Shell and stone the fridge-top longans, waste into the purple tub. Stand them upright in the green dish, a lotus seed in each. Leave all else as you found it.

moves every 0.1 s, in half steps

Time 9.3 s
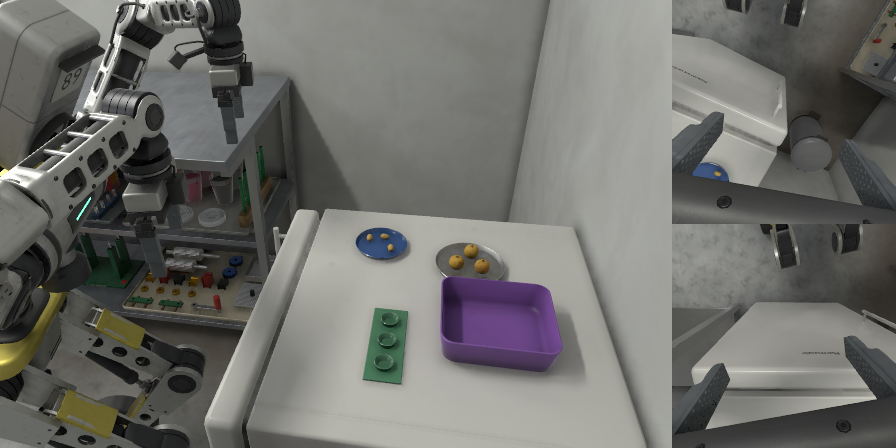C534 R434620410500600500494500600110e407578344 L450604484500600500494500600110e399565532

hold
R500496500 L500496500
R500484500e500484500 L500484500e500484500
R500468500e500468500 L500470500e500468500
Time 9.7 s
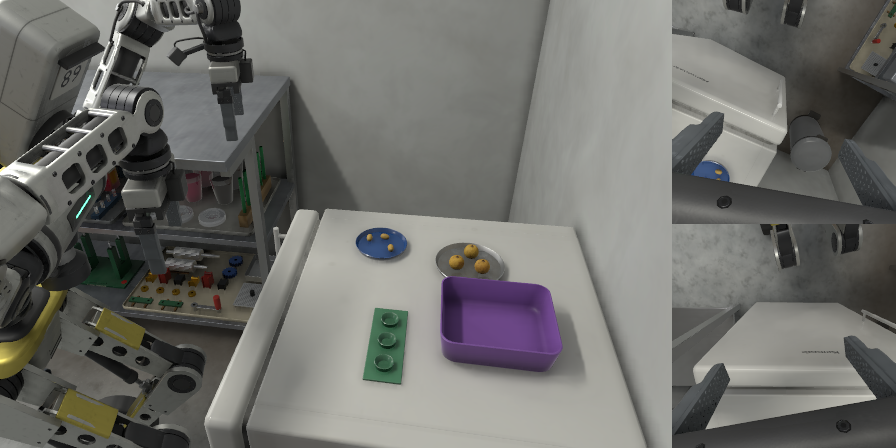C534 R434618410500600500494500600110e407577344 L450602484500600500494500600110e399564532

R500456500e500458500 L500456500e500458500
R500448500e500456502 L500448500e500456498
R500448500e498454502 L500448500e500456498
R500456500e500456500 L500456500e500458500
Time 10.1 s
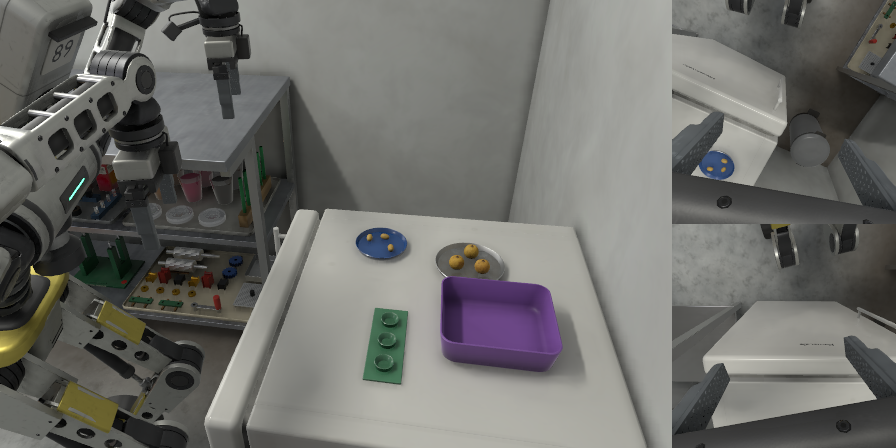C534 R434607410500600500494500600110e407567344 L450591484500600500494500600110e399554532

R500460500e500458500 L500458500e500458500
R500462500e500460500 L500462500e500458500
R500462500e500460500 L500462500e500460500
R500460500e500460500 L500460500e500460500
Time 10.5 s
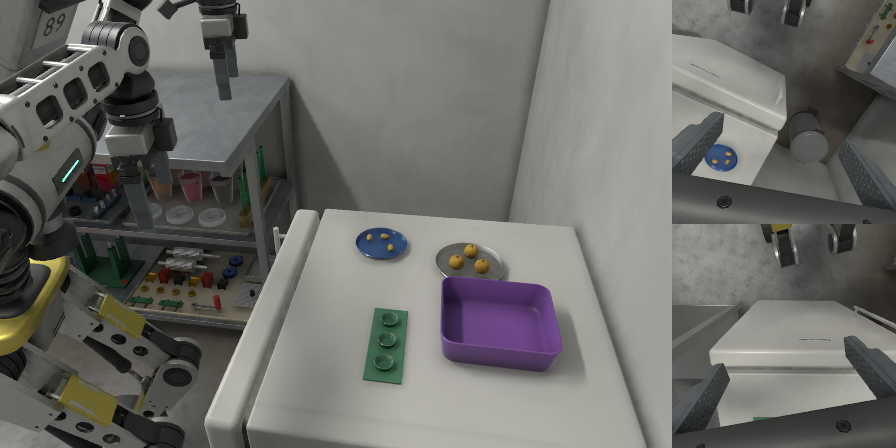C534 R434598410500600500494500600110e407558344 L450582484500600500494500600110e399545532

R500460500e500460500 L500460500e500460500
R500466500e502462498 L500466500e500460502
R500480500e502470498 L500480500e501468504
hold
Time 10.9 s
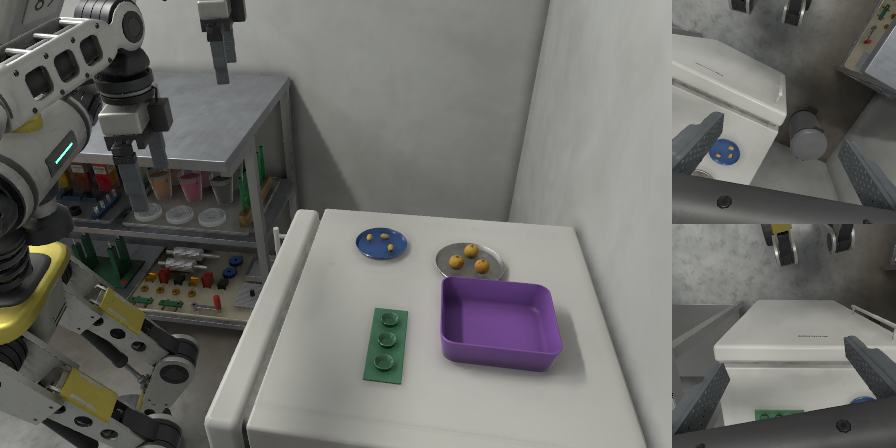C534 R434593410500600500494500600110e407550344 L450577484500600500494500600110e399537532

hold
hold
hold
hold
B502500496
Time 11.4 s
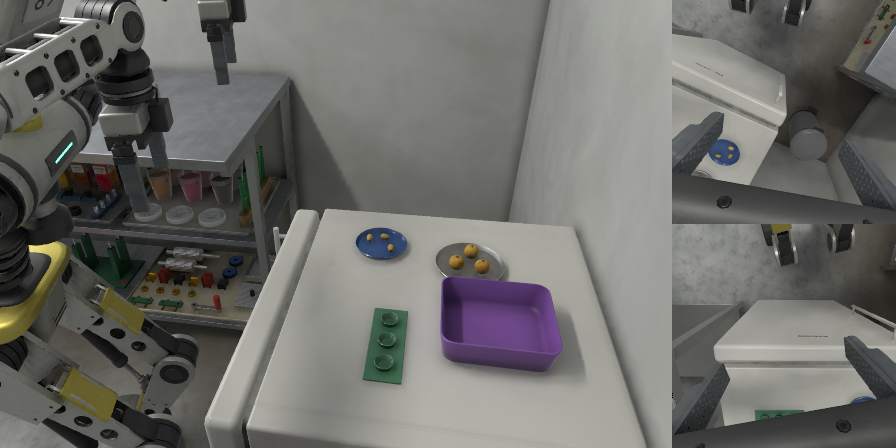C534 R434593410500600500494500600110e407550344 L450577484500600500494500600110e399537533

B509500484
B520499467
L503502497 B530499451
R503502497 L505502497 B536498440
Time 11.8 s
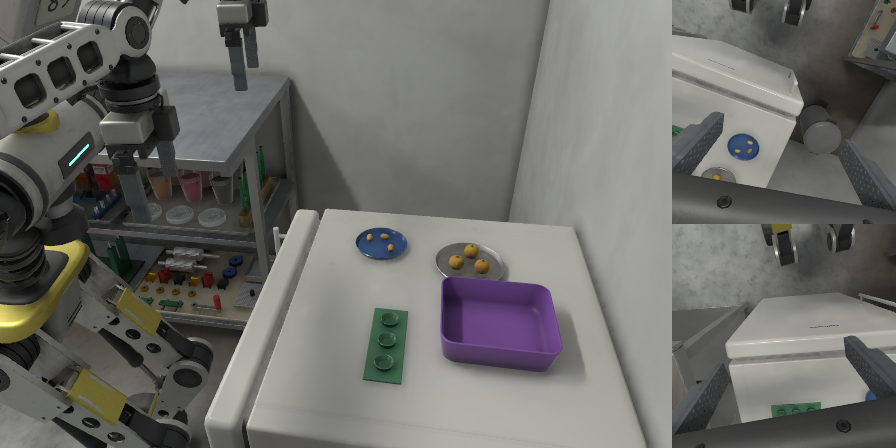C534 R439593402500600500505500600110e405550340 L463577473500600500505500600110e414537529

R499500498 B538498436
B536498439
B531499447
B523499461
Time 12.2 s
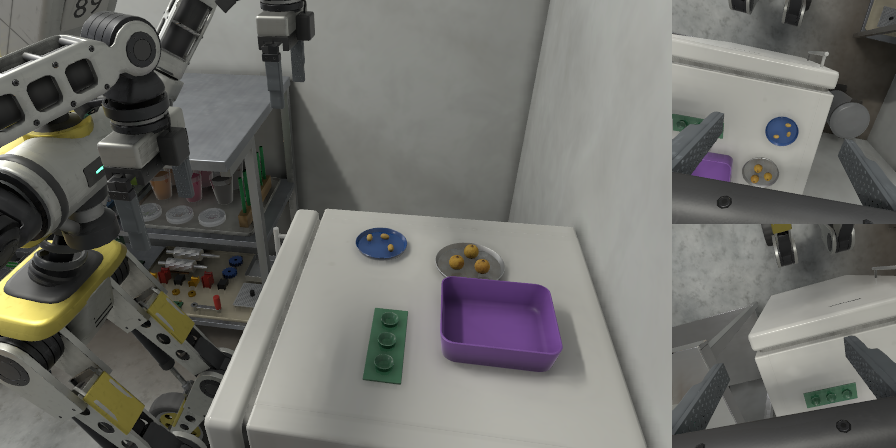C534 R445593387500600500522500597110e400550333 L481577454500600500522500598110e443537516

B512499480
L496498502
R499498503
hold
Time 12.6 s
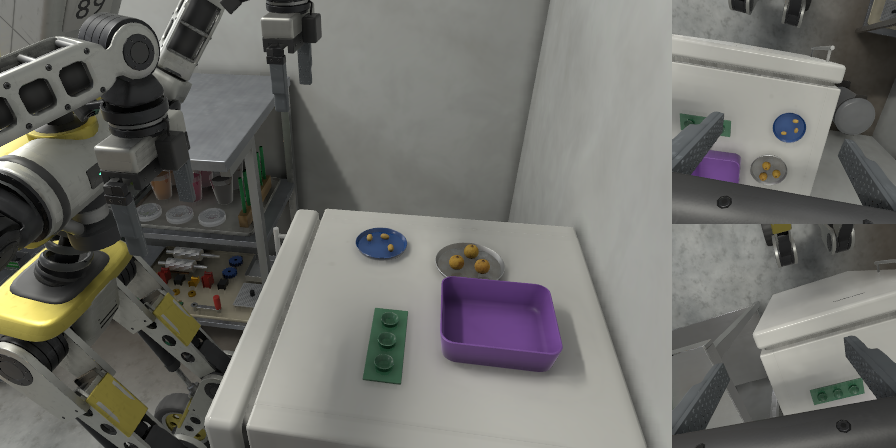C534 R445592386500600500524500597110e400550331 L482576452500600500524500597110e448537513

hold
hold
hold
R516510500505514502460 L507518505503502485460
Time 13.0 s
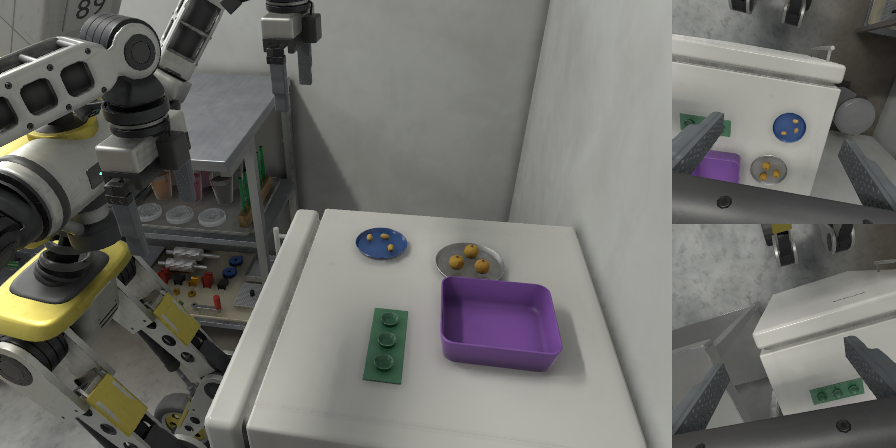C534 R445593386500600501525500597110e400550331 L483577452501600500524500597107e448537513

R536522499514530504460 L519538510505500468460e491504525
R555534497523544504460 L532552508495494455460e505522547
R569538496530554504467 L545560503481490449466e511536565
R582544496537560505500 L558564493461482453500
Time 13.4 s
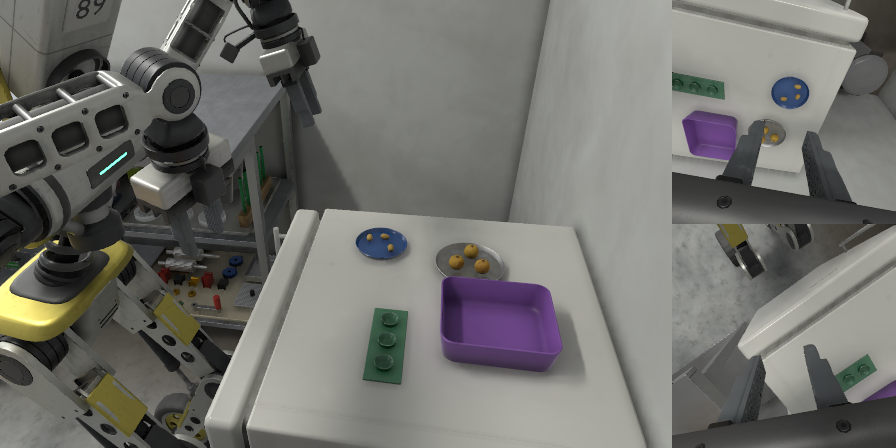C534 R458600385500598519557485581038e403554329 L491589453534594494518500598036e449541523

R592548493542562506500 L563562486443476463500e514560575
R598548487545562507500 L565554480433472478500e523574572
R600546486546562509500 L565550478428470489500
R599546484547562511500 L564544476429470500500
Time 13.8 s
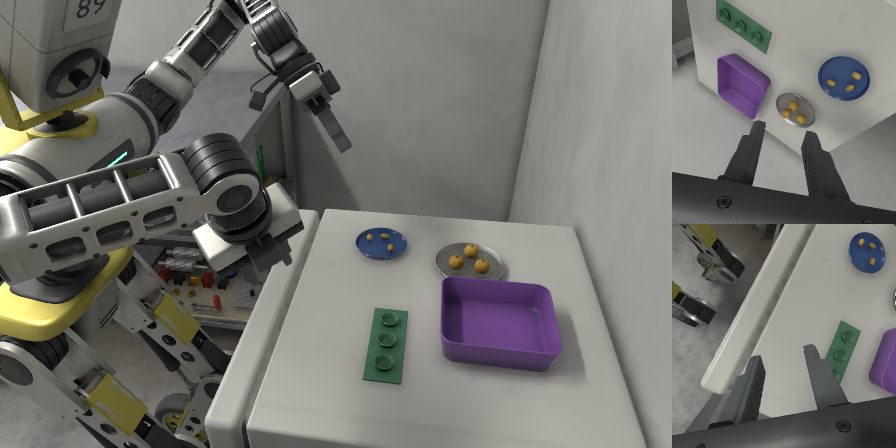C534 R479610383509587548587469539038e408564325 L504601448552576461500546589036e452555537

R600546482550560511500e524550489 L563542477429472507500
R601544481550560511500e526550493 L565540478428470515500
R600544479550560511500e526554493 L566540479429470521500
R599544477550560509500e524556494 L566536479433472528500
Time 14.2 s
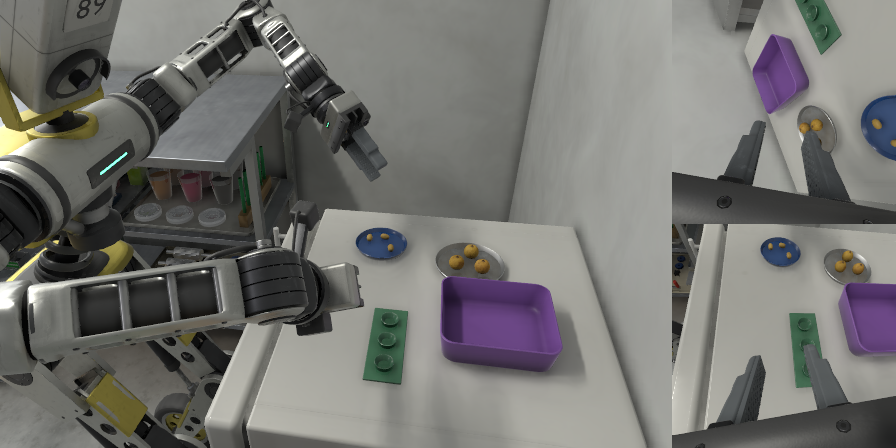C534 R500620378528567569595474486038e414575323 L518609443555556438476582552036e457569543

R597544474549562505500 L566536479433472532500
R588542474541560500500 L567538481436470537500
R579536473535558497500 L566540484441470542500
R568532474529548495500 L566538484444470544500
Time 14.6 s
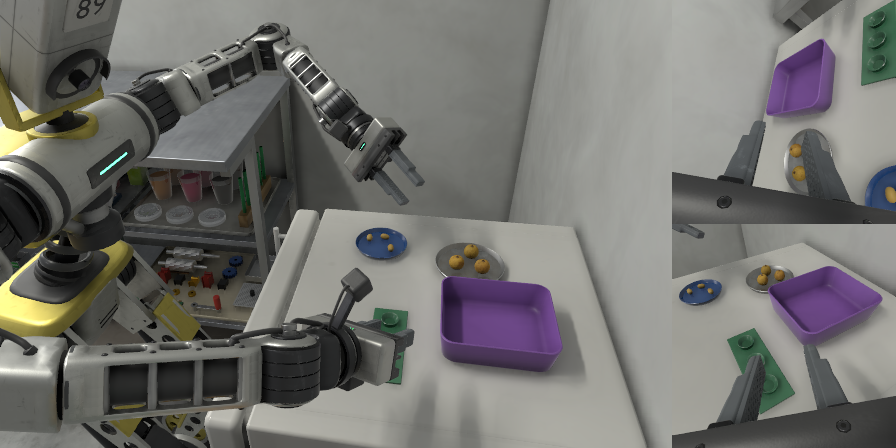C534 R518629372558547567580485441038e417587322 L532617439556541428446584505036e464582541

R559530479522536495500 L566538484449468549500
R548528483513522495500 L563540486457466554500
R536520487504512495500 L558542489464464559500e530518459
R518512492 L552542492477462563500
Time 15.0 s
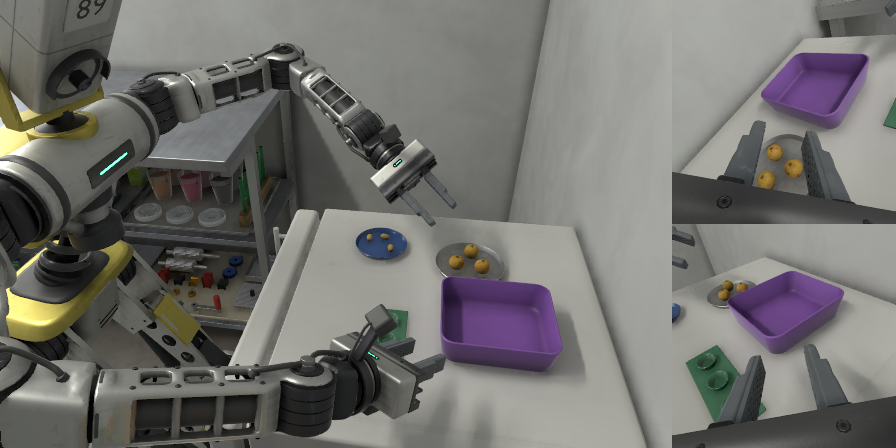C534 R528635369569540561570488429038e421595324 L545626436558543430421551466036e471590534

L548540496490460565500
L540540498499460564500
L536540499502462561500
L534538500504466553500
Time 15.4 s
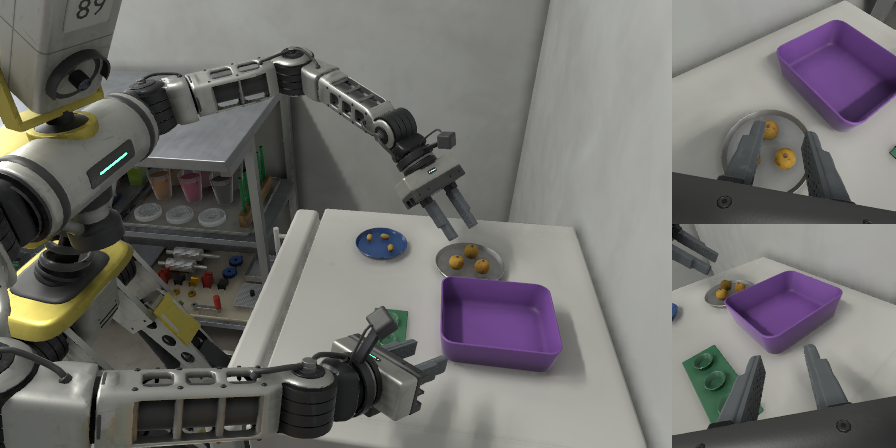C534 R528635369569540561570488429038e421595324 L554635436550567445420512442036e477589520

L534536500504470541500
L532534500507480528500
L528530501508490518500
L516516500
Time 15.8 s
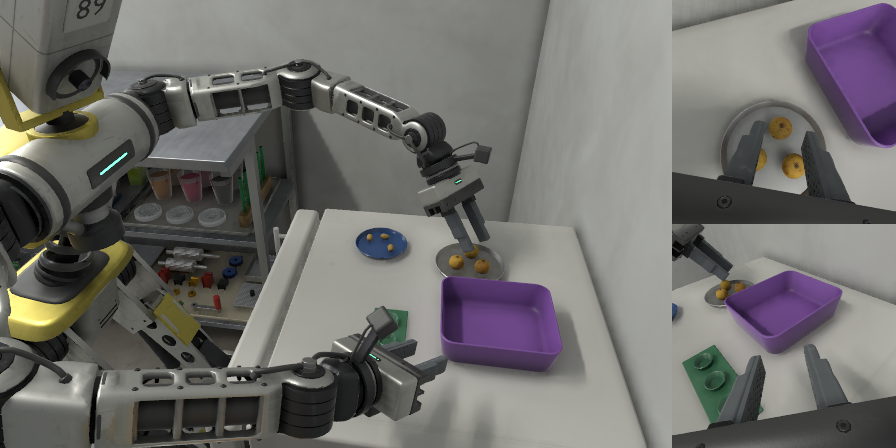C534 R528635369569540561570488429038e421595324 L560642436541579454426499432036e481591507

L504506500503498501500
hold
hold
L509516491
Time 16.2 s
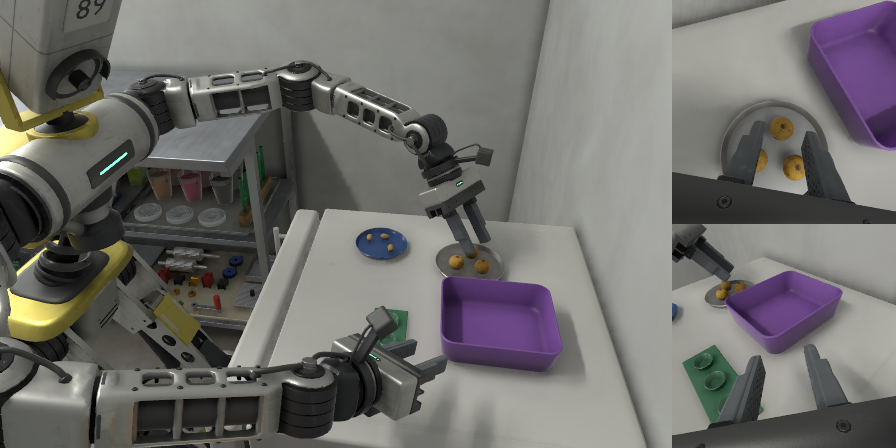C534 R528635369569540561570488429038e421595324 L560642435542579455427500432036e481591506

L516530484
L516534480
L514526483
L507516492
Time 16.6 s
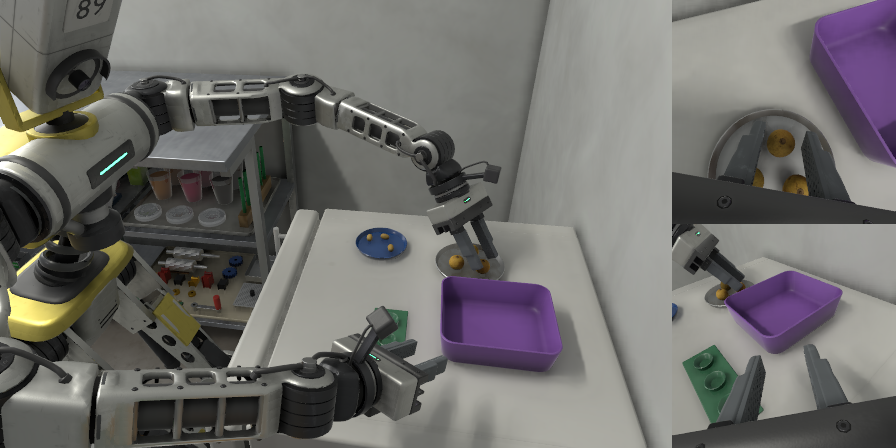C534 R528635369569540561570488429038e421595324 L563648432542579455427500432036e482596499

hold
hold
hold
L500500500500500500486
hold
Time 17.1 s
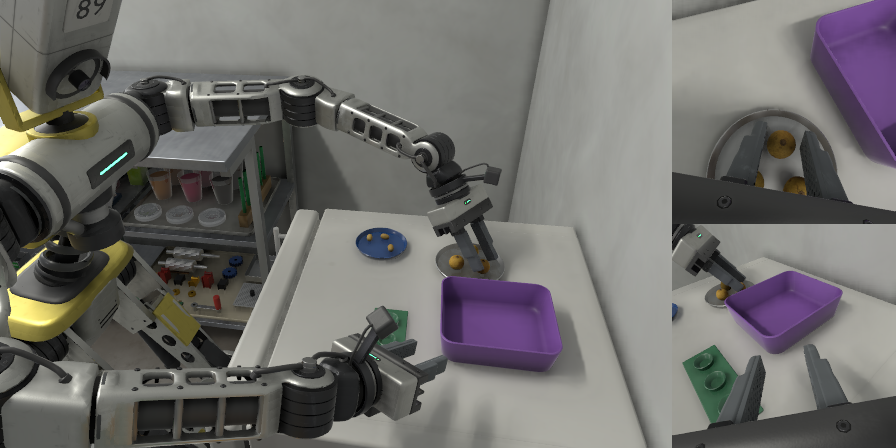C534 R528635369569540561570488429038e421595324 L563649432542579455427500432025e482596498

hold
hold
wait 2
L500480500
R503500505 L500462496498500501500
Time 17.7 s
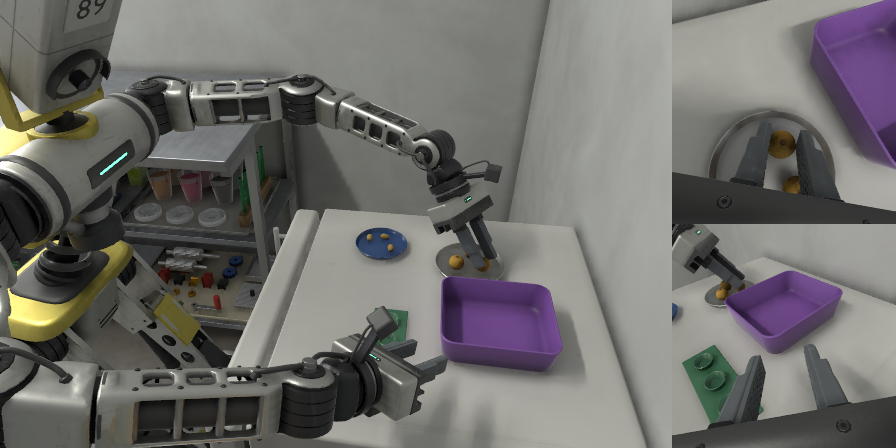C534 R528635369569540561570488429038e421595324 L563646432542579455427500432025e482596498

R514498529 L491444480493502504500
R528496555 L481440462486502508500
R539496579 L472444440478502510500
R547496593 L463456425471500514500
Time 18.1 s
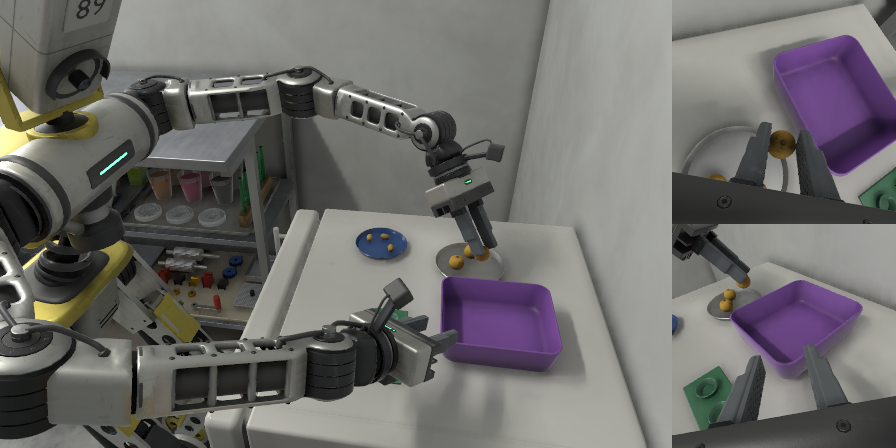C534 R534634382568540561570488429038e428595329 L559634422537575445426487433025e482592497

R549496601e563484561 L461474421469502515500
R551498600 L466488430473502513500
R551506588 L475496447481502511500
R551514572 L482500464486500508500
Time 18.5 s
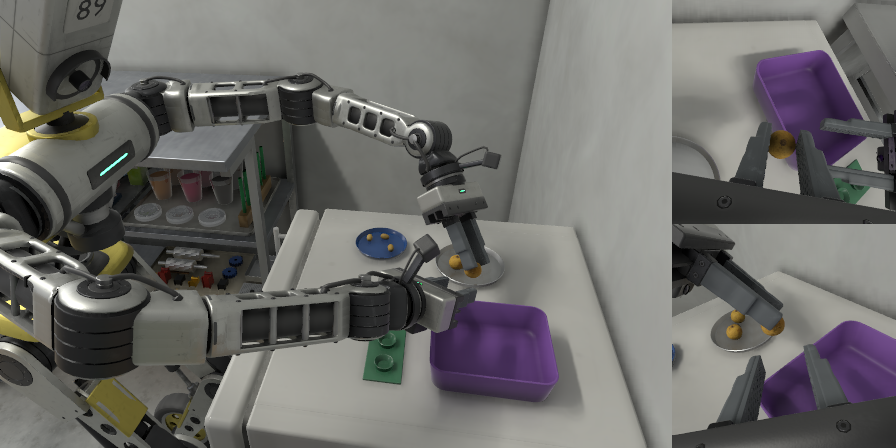C534 R545635402568540561570488430038e441593343 L552631408530567432428469438025e482594494

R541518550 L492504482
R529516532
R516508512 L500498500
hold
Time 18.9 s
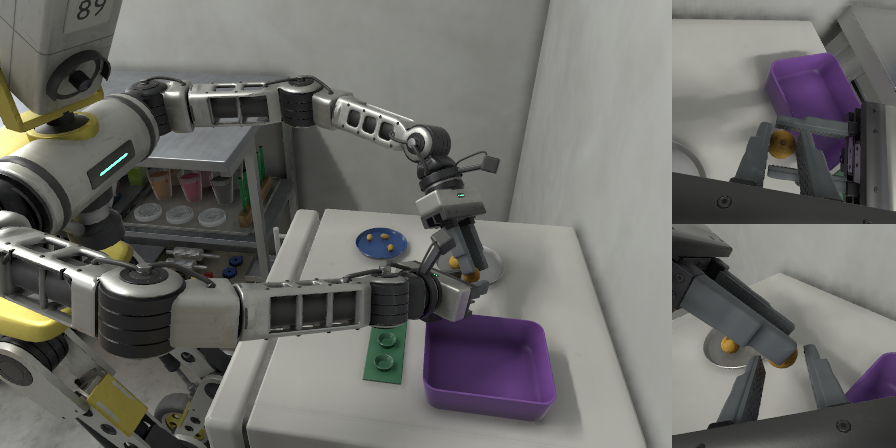C534 R551637408569540561570488429038e447597352 L552632407530566431428467438025e482595494

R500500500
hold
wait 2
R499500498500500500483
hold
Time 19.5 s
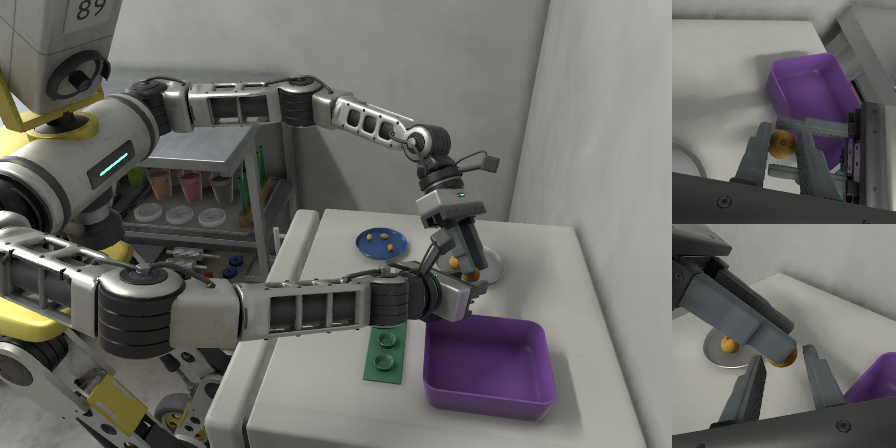C534 R551637408569540561570488429025e447597352 L552632407530566431428467438025e482595494

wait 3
R500500500500500500496
hold
hold
L501496502
L501492502
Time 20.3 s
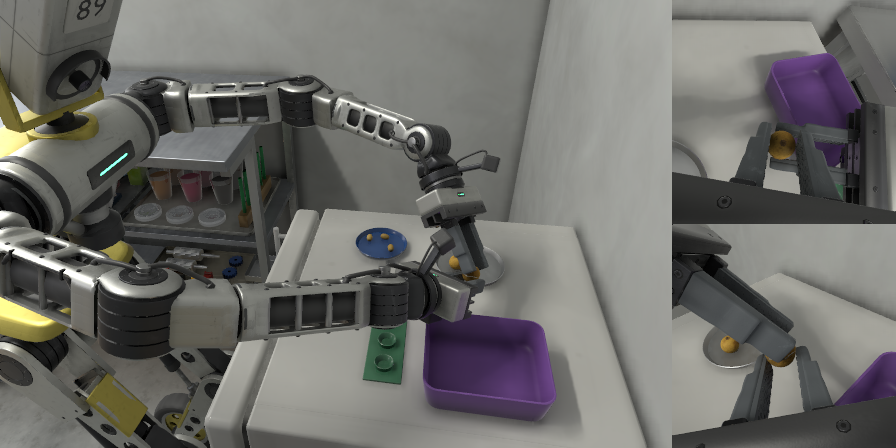C534 R551637408569540561570488429024e447597352 L552631407530566431428467438025e482595494

L503482505
L507478508499498498500
L518484504494490494500e499488507
R499498498 L528498493491482491500
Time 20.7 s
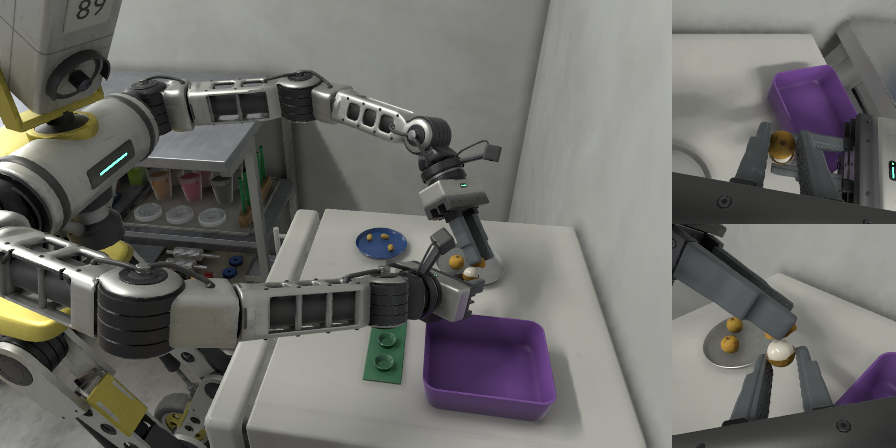C534 R551637408569540561570488429024e447597352 L554628408535563431431468436025e482593495

R495492487 L533506477489476488500
R489486472499502498500 L529508457487472484500
R480482452498504496500 L514504435484476484500
R474486437498506496500 L500500422487484484500
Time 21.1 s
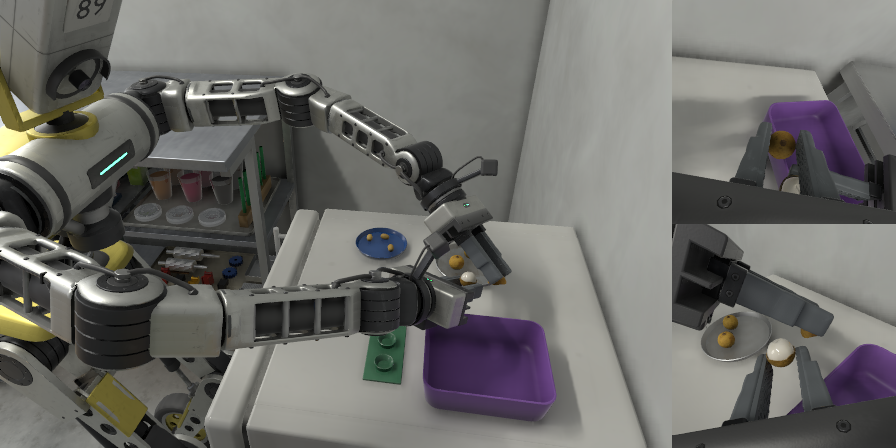C534 R548634400571539559568486428024e444595347 L559629397553552433439468428025e482592489

R472496429498508496500 L486506421492494490500
R471508431498506496500 L476510427495502496500
R477516446498504496500 L476516445498504496500
R484518463499504498500 L483516461499504498500
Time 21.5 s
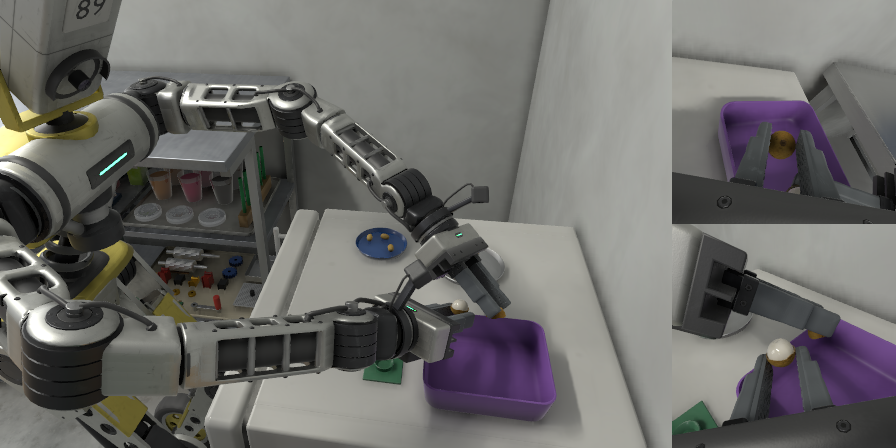C534 R542636387574538555564483425024e436595336 L555631383555547431437468429025e480593478

R493512483 L492512482499502498500
R499504494
hold
R500500500
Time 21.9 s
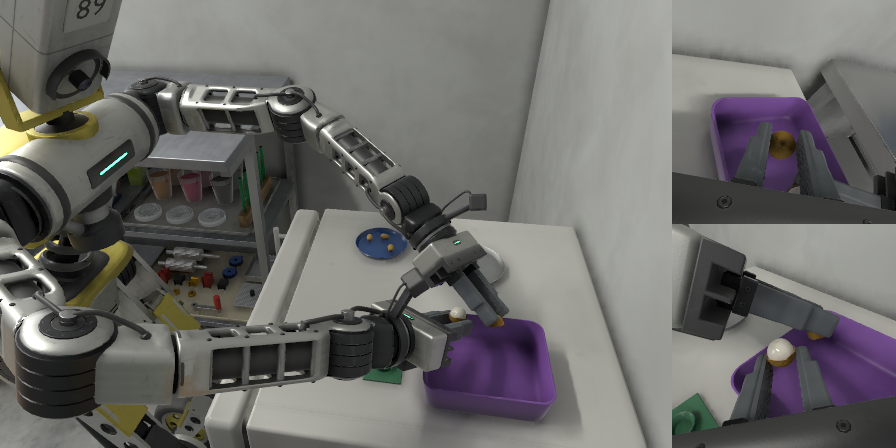C534 R542637386575538555564483425024e434597335 L554633382554547430437468429025e480594476

L500498500500500500506
hold
L500500500
hold
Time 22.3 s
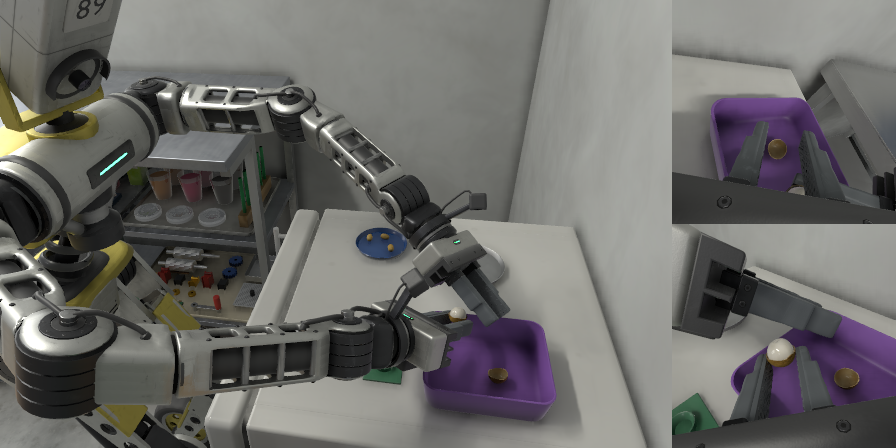C534 R542637386575538555564483425024e434597335 L554632382554547430437468429031e480594476

hold
L487494505506510506500
L472486511513522511500
L461478517516528512500
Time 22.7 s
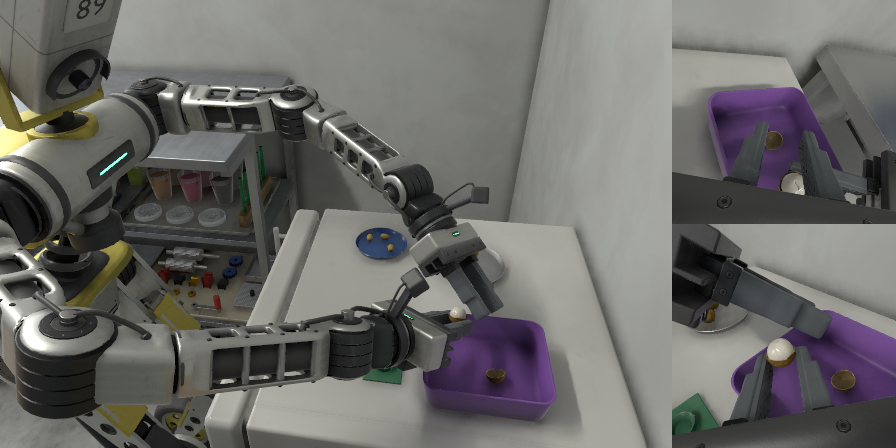C534 R542637386575538555564483425024e434597335 L550630384545554428432469434031e480594478

L457480517517532514500
L460490511513528511500
L468506504509520509500
L480518497507512505500
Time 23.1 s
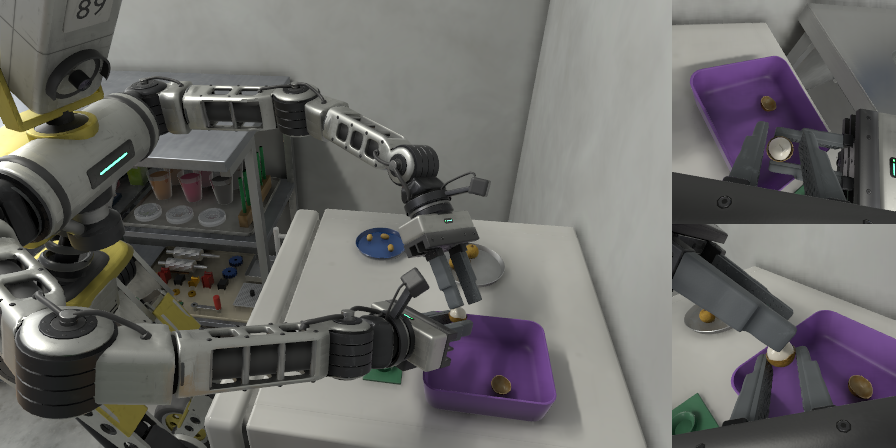C534 R542637386575538555564483425024e434597335 L543629385528563427423469444031e481594481

L490522494
L497516495
hold
hold
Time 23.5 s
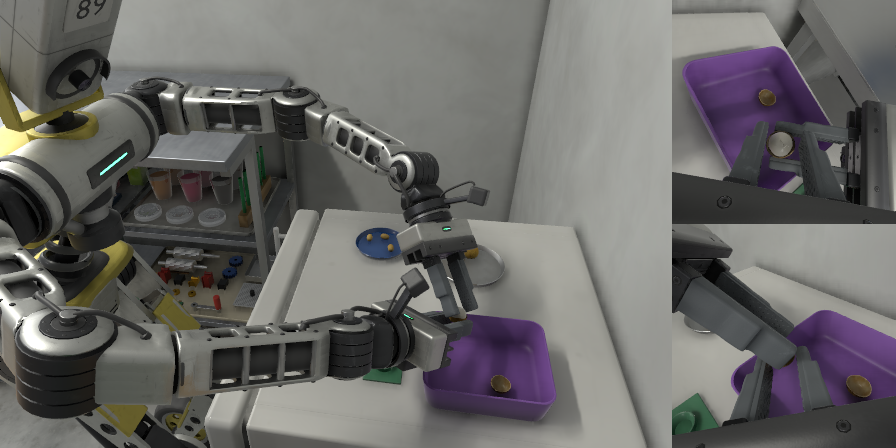C534 R542637386575538555564483425024e434596335 L542632385527563427423469445031e481595480

L500500500
L500500500500500500497
hold
L500500500500500500497
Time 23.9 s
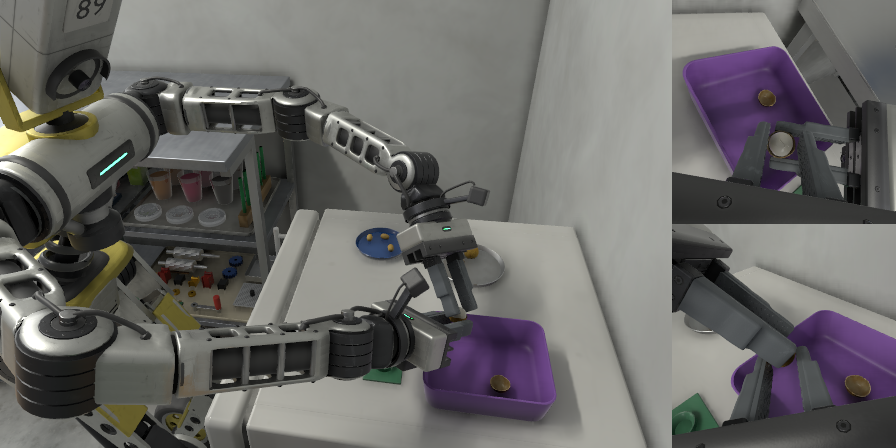C534 R542637386575538555564483425024e434596335 L542632385527563427423469445025e481595480

hold
L500500500500500500497
hold
L499500498498500501497
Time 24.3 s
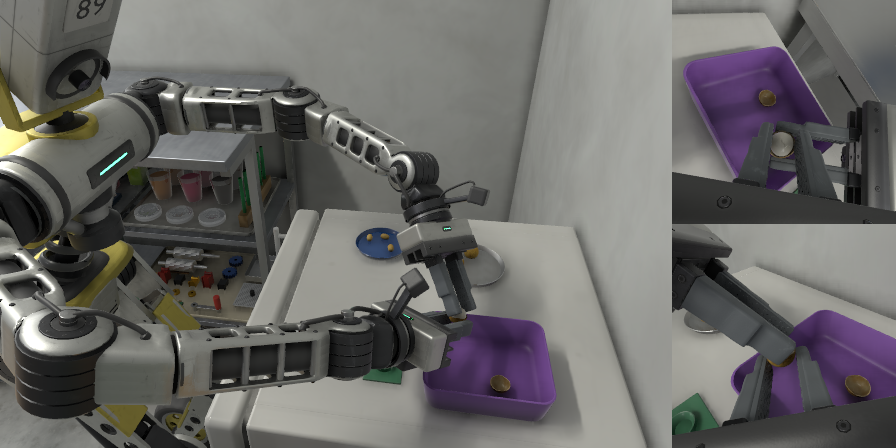C534 R542637386575538555564483425024e434597335 L542632385527563427423469445020e481595480

hold
L500500500500500500497
hold
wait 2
L500498500
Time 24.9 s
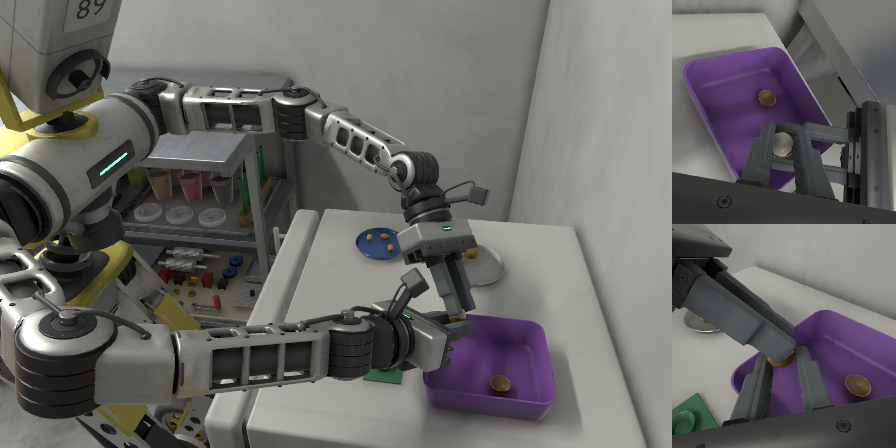C534 R542637386575538555564483425024e434596335 L542632385527563427423469445019e481595480

L500496500
L501494502
L502486504
L502478508
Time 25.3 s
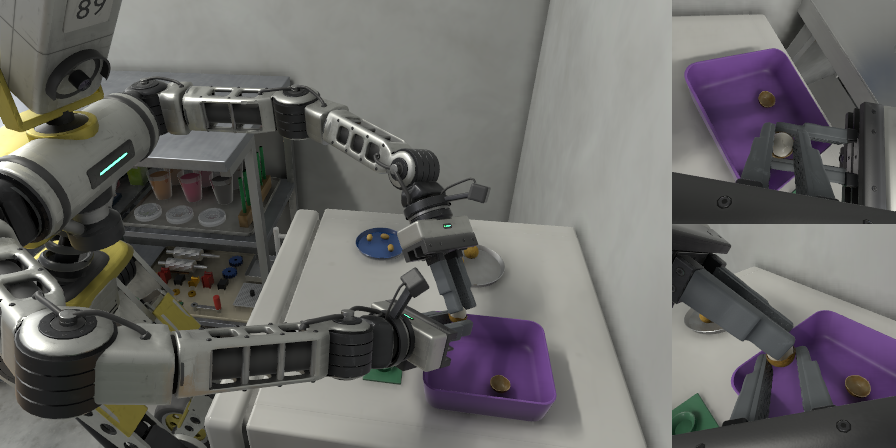C534 R542637386575538555564483425024e434596335 L542630385527563427423469445019e481595480

L503474510
L505476509
L503484505
hold
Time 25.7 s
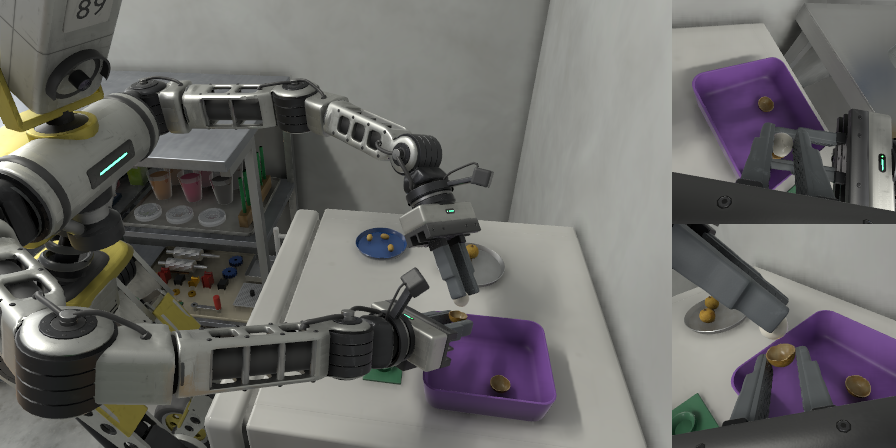C534 R542637386575538555564483425024e434597335 L543626387527563427423469445019e481592481

hold
L500500500
R500500500500500500514
hold
hold
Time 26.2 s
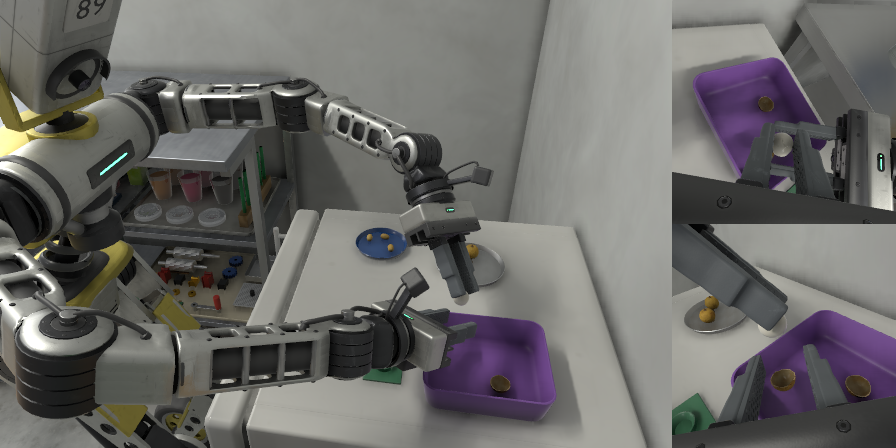C534 R542637386575538555564483425038e434597335 L543625387527563427423469445019e481592481

hold
hold
hold
R498498496 L500500500499498503500
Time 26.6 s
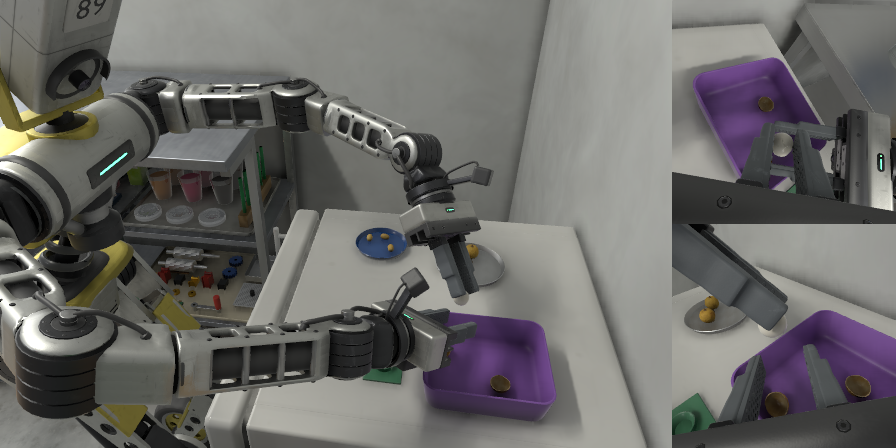C534 R542637386575538555564483425038e434597335 L543625387527563427423469445019e481592481

R485488481 L498504496493492513500
R470480462 L497506490488486525500
R454476445 L494510485483478535500
R443480433502498499500 L493512483479474541500
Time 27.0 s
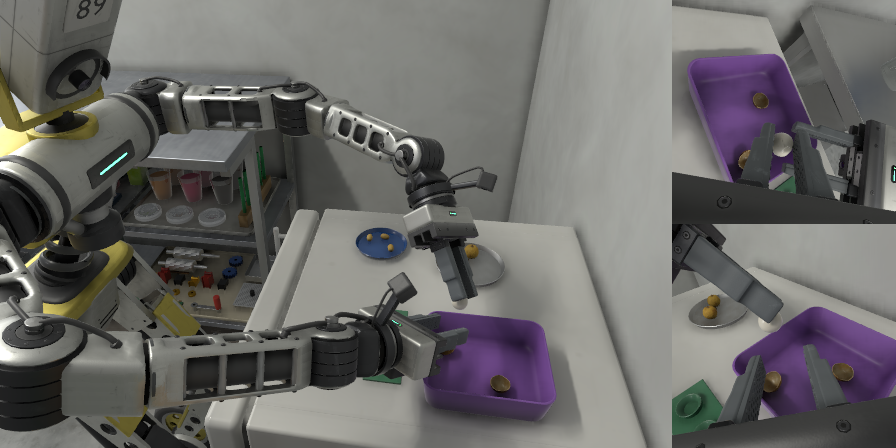C534 R536634378575538554563483424038e428594329 L542627385524562425435453441019e481594480

R440490428e433498453 L493512483477474545500
R442502427e434502459 L495510482478472547500
R448508439 L493512483478472547500
R458514452500500500500 L493510483478472547500
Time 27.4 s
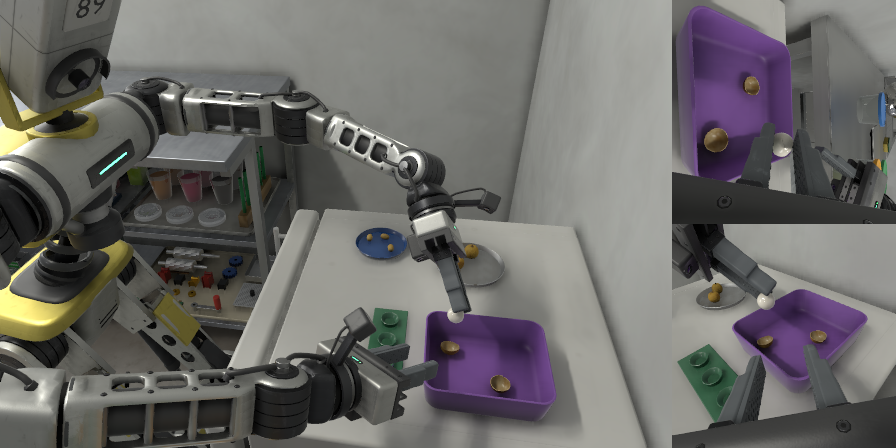C534 R523633363575537555564484425038e414594320 L541629381520556419469426441019e480598478

R477512474 L494512485478474547500
L496510484477472545500
L496510484477472545500
L496512484478472547500
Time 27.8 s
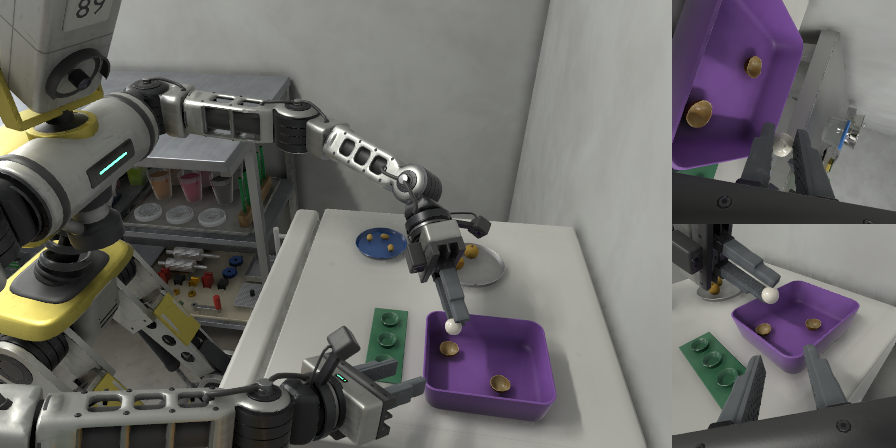C534 R520635360575537555564484425038e410596318 L540631378519548414508412453019e480602478

L496510484478474547500
L496512484478474547500
L496510484478472547500
L496510484479472546500
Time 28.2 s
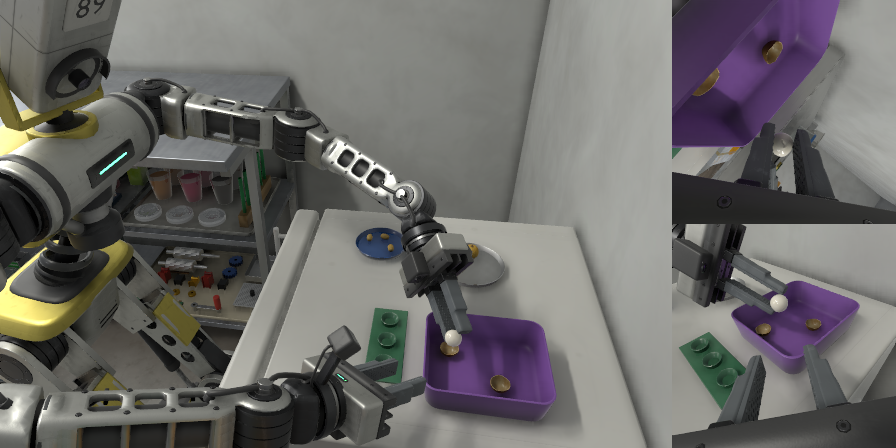C534 R520635360575537555564484425038e411596318 L539634374521540411547416473019e480605477

L498510485478474544500
L498510485479474541500
L499510489483478535500
L498508492486484528500
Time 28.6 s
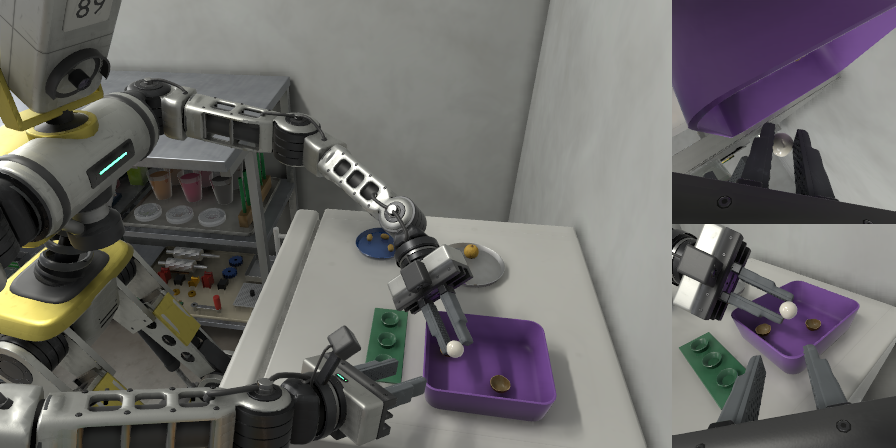C534 R520635360575537555564484425038e411596318 L538636371527534410573432496019e479607477

L498504496493490516500
L499500498
L500498500500500500500
hold
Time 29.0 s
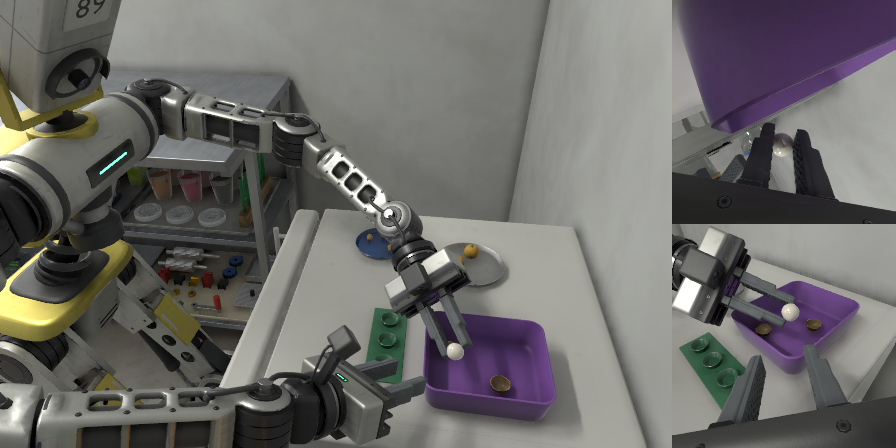C534 R520635360575537555564484425038e411596318 L538636371528533410578437501019e479608477

hold
L500500500500500500497
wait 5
L500500500500500500497
L500500500500500500497
L501500502500500500497
L501500502500500500497
L500500500500500500497
L500500500500500500497
L500500500500500500497
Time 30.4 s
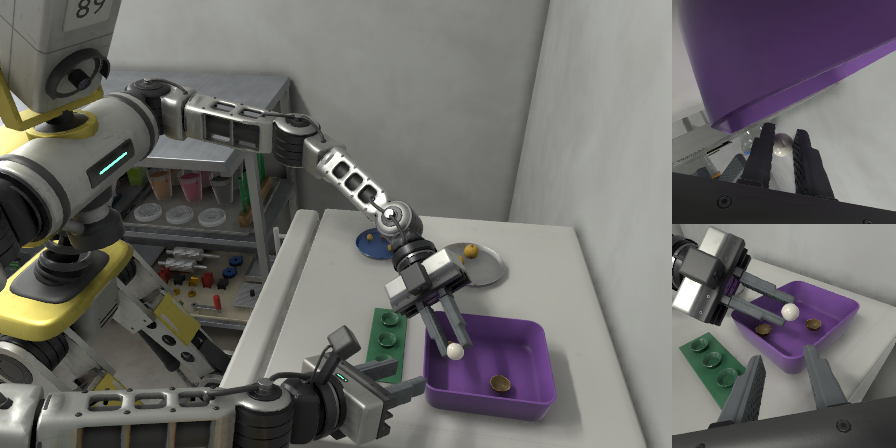C534 R520635360575537555564484425038e411596318 L538636371528533410578437501019e479608477

hold
L500500500500500500506
hold
hold
hold
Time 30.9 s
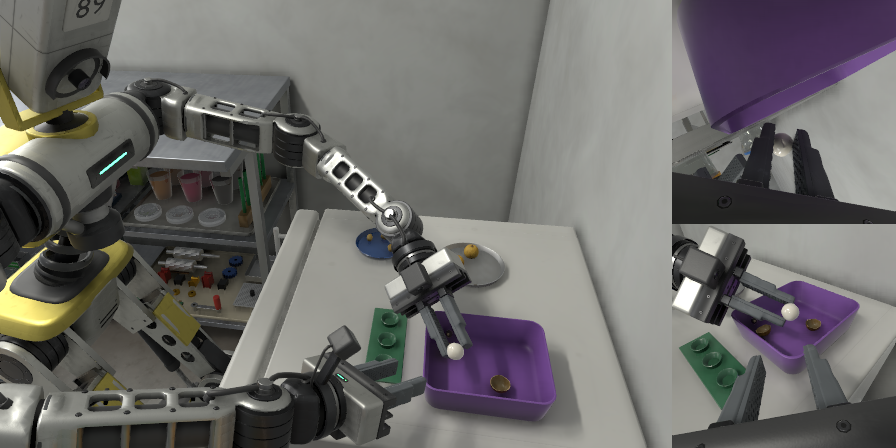C534 R520635360575537555564484425038e411596318 L538636371528533410578437501018e479608477

hold
hold
hold
hold
